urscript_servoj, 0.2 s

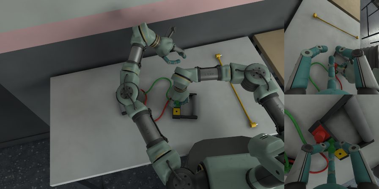R joints 97 -9 -97 76 -112 99 43, 459 146 42, 2 2 -100, -98 -18 -2, 14, tips 0 -14 144, 12 8 144, -15 8 145. L joints 95 28 -76 51 -86 108 -128, 620 117 206, -8 -74 -67, -49 -56 67, 25, tips 0 21 147, 18 -10 146, -18 -10 146. Torso joints 299. Base. Camera -56 301 1044, 50 2 -86, -8 -99 -7
servoj([1.6996, -0.1563, -1.6966, 1.3269, -1.9620, 1.7345, 0.7566]) # right
rq_move(230) # right
set_thumb([0.000, -0.014, 0.144]) # right
set_index([0.012, 0.008, 0.144]) # right
set_middle([-0.015, 0.008, 0.145]) # right
servoj([1.6538, 0.4904, -1.3281, 0.8814, -1.5041, 1.8825, -2.2328]) # left
rq_move(210) # left
set_thumb([0.000, 0.021, 0.147]) # left
set_index([0.018, -0.010, 0.146]) # left
set_middle([-0.018, -0.010, 0.146]) # left
set_torso([0.299])
set_base([0.000, 0.000, 0.0000])

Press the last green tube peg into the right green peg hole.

servoj([1.6769, -0.1635, -1.7126, 1.3126, -1.9651, 1.7270, 0.7511]) # right
rq_move(199) # right
set_thumb([0.000, 0.016, 0.123]) # right
set_index([-0.024, -0.014, 0.110]) # right
set_middle([0.023, -0.014, 0.110]) # right
servoj([1.6552, 0.4855, -1.3314, 0.8669, -1.5045, 1.8894, -2.2434]) # left
set_base([0.000, 0.000, 0.0003])
